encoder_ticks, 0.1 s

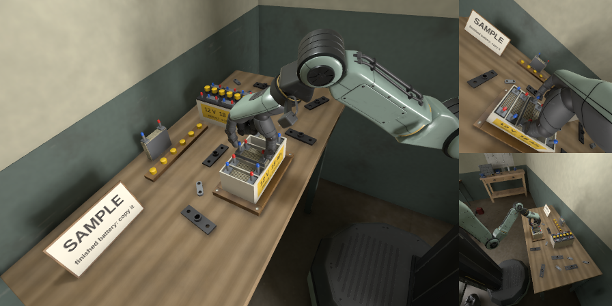R joints -30 0 125 -18 -92 25, 494 188 122, 0 -1 -100, 100 -1 0, 45, tips 20 13 149, 20 100 150, 8 54 76, -14 52 67. Torso joints 678. Base. Camera 279 571 539, 42 -58 -70, -85 -52 -9
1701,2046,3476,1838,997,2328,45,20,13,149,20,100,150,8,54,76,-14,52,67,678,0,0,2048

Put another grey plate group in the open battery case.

1701,2042,3470,1838,1006,2332,30,21,37,146,22,75,147,8,53,76,-14,52,67,678,0,0,2048
